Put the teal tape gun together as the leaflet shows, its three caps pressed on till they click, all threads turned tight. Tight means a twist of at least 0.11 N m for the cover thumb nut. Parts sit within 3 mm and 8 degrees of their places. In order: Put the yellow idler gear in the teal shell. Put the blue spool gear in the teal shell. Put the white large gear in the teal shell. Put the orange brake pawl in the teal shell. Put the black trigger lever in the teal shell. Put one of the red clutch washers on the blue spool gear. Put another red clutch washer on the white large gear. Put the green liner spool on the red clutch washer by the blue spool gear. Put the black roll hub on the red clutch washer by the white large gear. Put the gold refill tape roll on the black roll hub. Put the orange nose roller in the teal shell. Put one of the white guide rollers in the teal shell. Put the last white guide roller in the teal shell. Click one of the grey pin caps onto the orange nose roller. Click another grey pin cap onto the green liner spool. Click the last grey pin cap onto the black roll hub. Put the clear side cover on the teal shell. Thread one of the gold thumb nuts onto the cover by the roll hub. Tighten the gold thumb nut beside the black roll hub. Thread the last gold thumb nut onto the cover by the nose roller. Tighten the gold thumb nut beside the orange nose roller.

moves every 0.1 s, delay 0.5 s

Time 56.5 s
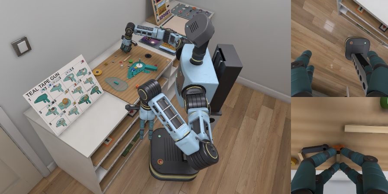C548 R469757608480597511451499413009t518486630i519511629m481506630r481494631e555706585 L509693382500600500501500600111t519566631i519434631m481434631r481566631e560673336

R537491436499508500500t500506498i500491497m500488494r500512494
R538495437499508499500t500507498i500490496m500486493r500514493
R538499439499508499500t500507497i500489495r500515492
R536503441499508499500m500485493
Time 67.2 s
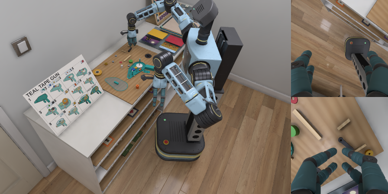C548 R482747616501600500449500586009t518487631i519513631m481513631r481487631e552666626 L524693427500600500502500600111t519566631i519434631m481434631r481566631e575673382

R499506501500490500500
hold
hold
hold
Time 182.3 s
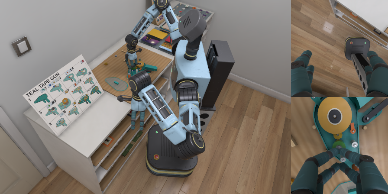C548 R485752552500600500562500422000t519491630i519506630m481506630r481495630e534647582 L500693393500600500504500600111t519566631i519434631m481434631r481566631e549673346

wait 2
R501503500
R501505500
R501507500
R501509501e497509504
R501510501e498512507
R501511501e499514508
hold
R501509501
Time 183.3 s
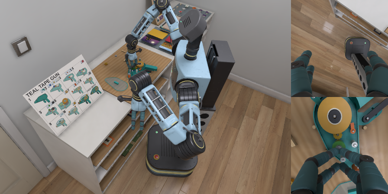C548 R485752552500600501562501422000t519491630i519506630m481506630r481495630e534647582 L500693393500600500504500600111t519566631i519434631m481434631r481566631e549673346

R501506501
R501503501
R501501501
R501499501
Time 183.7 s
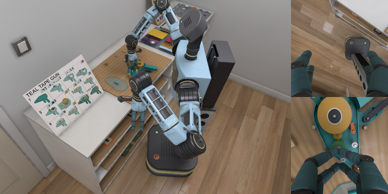C548 R485752552500600502562501422000t519491630i519506630m481506630r481495630e534649583 L500693392500600500504500600111t519566631i519434631m481434631r481566631e549673346

hold
hold
R501500500499500500500
hold
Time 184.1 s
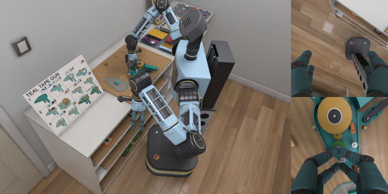C548 R485752552501600501562501422000t519491630i519506630m481506630r481495630e534649584 L500693393500600500504500600111t519566631i519434631m481434631r481566631e549673346

hold
hold
R501499500t500508497i500488494m500488494r500512494
Rt500503498i500495497m500496497r500504497
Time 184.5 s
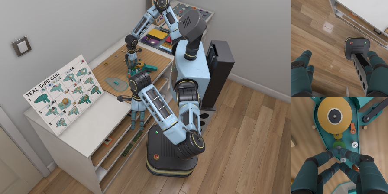C548 R485752552500600500562500422000t519491630i519506630m481506630r481495630e535649584 L500693393500600500504500600111t519566631i519434631m481434631r481566631e549673346

Rt500498500i500503500m500504500r500495500
Rt500496501i500507501m500507501r500493501
Rt500495501i500508501
Rt500497501i500505501r500496501
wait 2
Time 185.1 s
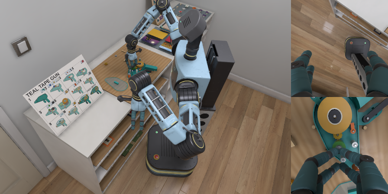C548 R485752552500600500562500422000t519491630i519507630m481507630r481493630e535650584 L500693393500600500504500600111t519566631i519434631m481434631r481566631e549673346

R501492501
R501484501500500501500
R501479500
R501480500
R501487500
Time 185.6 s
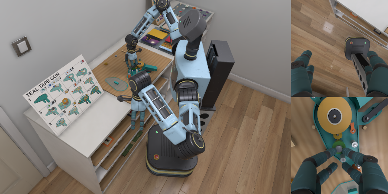C548 R485752552500600500562500422011t519487631i519513631m481513631r481488631e535650584 L500693393500600500504500600111t519566631i519434631m481434631r481566631e549673346

R501493500
hold
hold
hold
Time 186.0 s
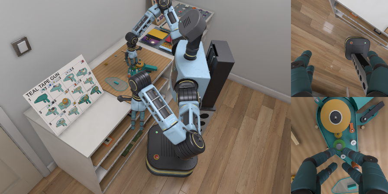C548 R485746552499600500562500422011t519487631i519513631m481513631r481488631e539648585 L500693393500600500504500600111t519566631i519434631m481434631r481566631e549673346

hold
B503504500
B507509500
B507509500
hold
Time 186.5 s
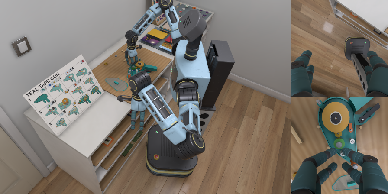C548 R485745552500600500562500422011t519487631i519513631m481513631r481487631e540647585 L500693393500600500504500600111t519566631i519434631m481434631r481566631e549673346

hold
hold
hold
hold
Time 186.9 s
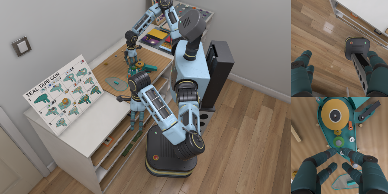C548 R483745549500600500562500422011t519487631i519513631m481513631r481487631e538648583 L498693390500600500504500600111t519566631i519434631m481434631r481566631e547673344

hold
hold
hold
hold
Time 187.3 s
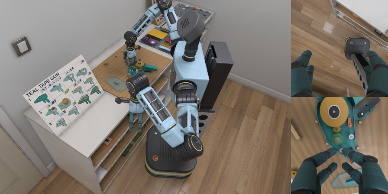C548 R483745550499600500562500422011t519487631i519513631m481513631r481487631e538647583 L498692391500600500504500600111t519566631i519434631m481434631r481566631e547673344

hold
hold
hold
R496497506
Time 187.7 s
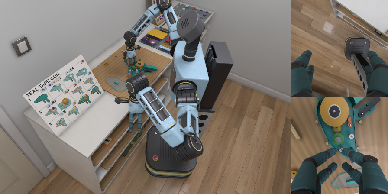C548 R482745549500600500562500422011t519487631i519513631m481513631r481487631e538647582 L498693390500600500504500600111t519566631i519434631m481434631r481566631e547673344

R491495513
R482494523
R475496532
R466498541
R460500549
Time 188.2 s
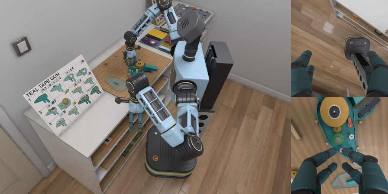C548 R482745550500600500562500422011t519487631i519513631m481513631r481487631e538648583 L498693390500600500504500600111t519566631i519434631m481434631r481566631e547673344

R456502555501500500500
R454504557
R454507556
R457510553
